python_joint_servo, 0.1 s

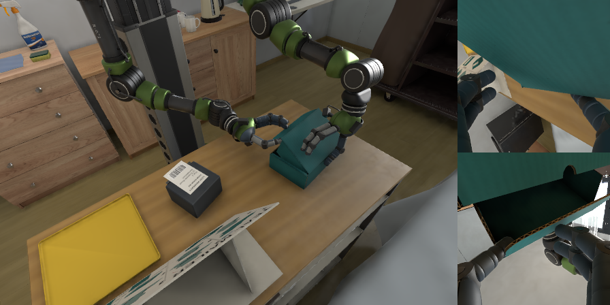R joints -30 -9 89 -100 -42 22, 580 -19 945, 87 48 7, -48 87 11, 48, tips 0 -32 146, 12 34 147, -12 32 147. L joints -10 46 39 8 -77 -106, 700 -2 911, -17 -70 -69, 41 59 -70, 91, tips 0 55 146, 12 -54 147, -12 -54 147. Torso joints 669. Base. Camera 867 -492 1430, -52 46 -72, 71 70 -8
right.servo_j([-0.529, -0.154, 1.550, -1.741, -0.733, 0.377])
right.gripper.move(0.048)
right.move_thumb(0.000, -0.032, 0.146)
right.move_index(0.012, 0.034, 0.147)
right.move_middle(-0.012, 0.032, 0.147)
left.servo_j([-0.171, 0.808, 0.689, 0.138, -1.336, -1.851])
left.gripper.move(0.091)
left.move_thumb(0.000, 0.055, 0.146)
left.move_index(0.012, -0.054, 0.147)
left.move_middle(-0.012, -0.054, 0.147)
torso.move(0.669)
base.move(0.000, 0.000, 0.000)

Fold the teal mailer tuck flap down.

right.servo_j([-0.594, -0.140, 1.568, -1.598, -0.913, 0.288])
right.gripper.move(0.032)
right.move_thumb(0.000, -0.031, 0.145)
right.move_index(0.012, 0.020, 0.145)
left.servo_j([-0.171, 0.806, 0.692, 0.133, -1.344, -1.845])
left.move_thumb(0.000, 0.054, 0.146)
left.move_middle(-0.012, -0.054, 0.146)
